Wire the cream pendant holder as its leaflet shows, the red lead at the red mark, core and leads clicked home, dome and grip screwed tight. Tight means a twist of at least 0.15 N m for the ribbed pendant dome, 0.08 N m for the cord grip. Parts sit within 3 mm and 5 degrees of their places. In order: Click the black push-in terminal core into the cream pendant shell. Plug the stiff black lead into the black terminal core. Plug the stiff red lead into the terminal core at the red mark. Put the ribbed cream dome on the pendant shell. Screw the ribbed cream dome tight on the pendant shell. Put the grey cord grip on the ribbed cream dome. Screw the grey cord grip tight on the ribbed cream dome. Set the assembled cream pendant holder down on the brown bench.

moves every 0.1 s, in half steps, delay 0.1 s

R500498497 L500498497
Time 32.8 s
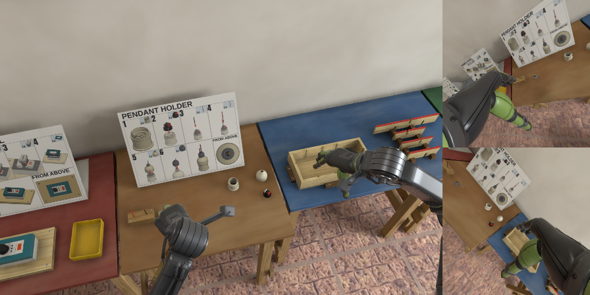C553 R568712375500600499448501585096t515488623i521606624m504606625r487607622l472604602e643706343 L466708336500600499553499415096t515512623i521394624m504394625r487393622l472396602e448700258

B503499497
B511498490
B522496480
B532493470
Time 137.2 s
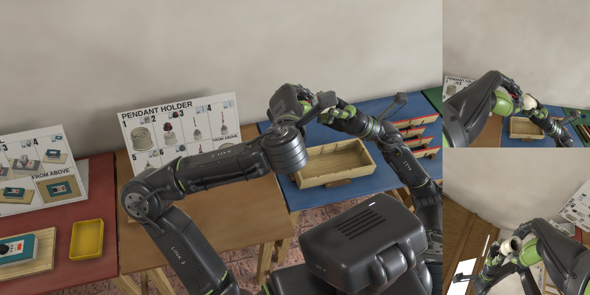C553 R553649387436439454438506578028t515524624i524568625m506566625r490543555l478542551e645733366 L541637378565558549550516415014t515470625i523441626m506440625r490457556l478458551e457651331

L503502500
L503502500
L503504500
Rt502523493i498487496m500493498 L503504500
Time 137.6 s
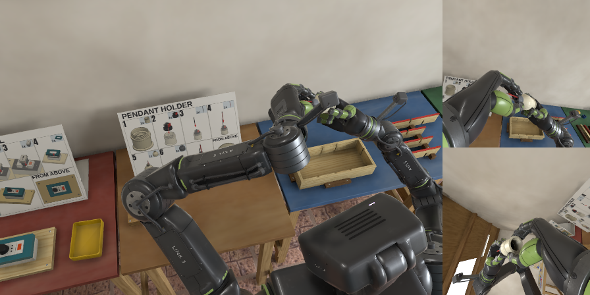C553 R553649387436439454438507578028t515524624i524568625m506566625r490543555l478542551e645734366 L542637379565558549550516415014t515470625i523441626m506440625r490457556l478458551e457651332

R498498496t503525492i498485496m500492497 L498498496
R498496496
hold
Rt502524493i497484495
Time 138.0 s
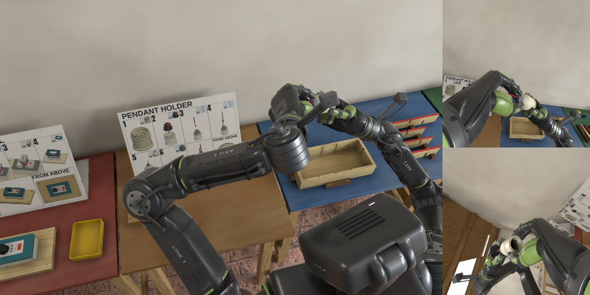C553 R554650387436439454438507578027t515525624i524568625m506566625r490543555l478542551e644734366 L542638379565558549550516415014t515470625i523442626m506440625r490457556l478458551e457651332

hold
hold
R497498497473474480500t502518495i498487496m500494498 L498498496510510510500
R497498497442446459500 L498498496520520516500
R499496499434436451500t503520494i498486496 L501498496526524519500
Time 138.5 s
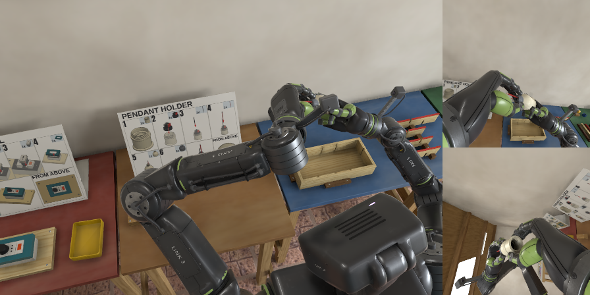C553 R553650387436439454429524567028t515524624i524568625m506566625r490543555l478542551e645731367 L542637379564559549545522414014t515470625i523441626m506440625r490457556l478458551e457652332

R499498499434436451500t503523493m500492497 L501498496526524519500
R498498496432436449500t504526492i497484495m500491497 L498498496526524519500
R498496496434436451500t504527492i497483495m500490497 L498498496526524519500
R497496497434434451500 L500498494526524519500
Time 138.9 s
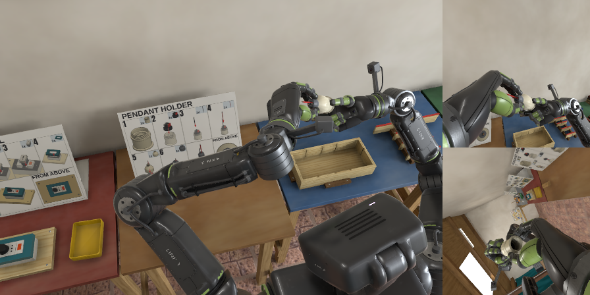C553 R554649387436439454429570506027t514524624i524568625m505566625r490543555l478542551e645717373 L542638379564559549525544414014t515470625i523441626m506440625r490457556l478458551e451657332

R497498497432434449500 L500498494526524519500
R497498497432436449500 L498498496525524518500
R497498497431436451500 L498498496525524518500
R496498499432436452500 L500498494523524519500
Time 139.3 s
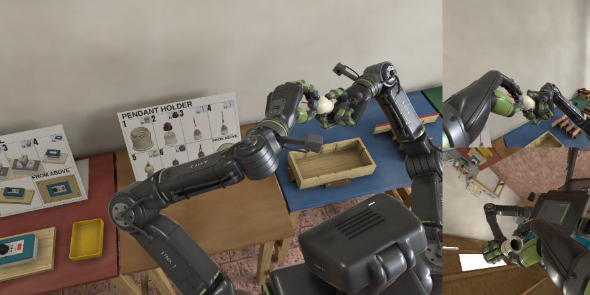C553 R554649387435439454471575441027t514525624i524568625m505566625r490543555l478542551e634707381 L543637379564559548502562421014t515470625i523441626m506440625r490457556l478458551e447664331

R496498499432436452500 L500498494525524521500
R497498497432436452500 L500498494526524519500
R497498497432436452500 L501498496525524518500t502484495m500508496e486520495
R496500499431436451500 L501498496525524518500
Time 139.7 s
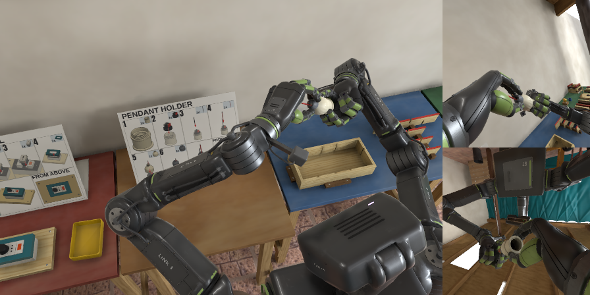C553 R554649387436439453523543413027t514525624i524568625m505566625r490543555l478542551e622704385 L542638378564560548481572434014t515470625i523441626m506440626r490457556l478458551e444669331

R496500499431438451500 L501498496526524519500
R499500499431438451500 L501498496526524519500
R499500499429436450500e507546490 L503498497526524519500
R499502499431436451500 L503498497526524519500
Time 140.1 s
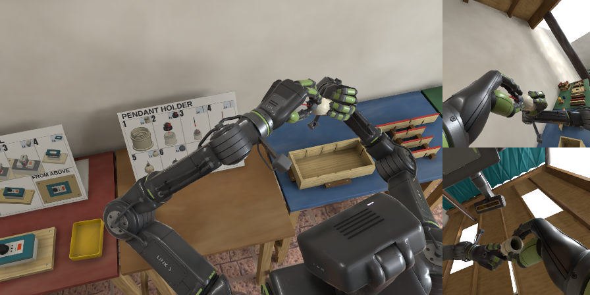C553 R554649387436439453571476434027t514525624i524568625m505566625r490543555l478542551e617711384 L542638378564561547458579456014t516470625i523442626m506440625r490457556l478458551e442673331

R499502499429436450500 L501498499526524519500
R499502499429436450500e548542479 L501498499526524519500
R499502499429436450500 L501498496526524519500
R497502497429436450500 L501498496526522519500
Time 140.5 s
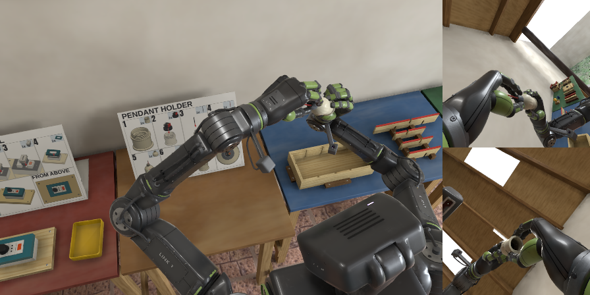C553 R553649387436439453571429496027t514525624i524568625m505566625r490543555l478542551e623720381 L542638378563561547440578480014t516470625i523442626m506440625r490457556l478458551e443677334

R498500496429436450500e571510471 L500498497526522519500t499483495m500507497
R500502497432436449500 L500500497525524521500t499488496i499507497m500505498
R500502497432436449500 L501500499525524521500
R500502497432436449500 L501500499526522519500t500488497
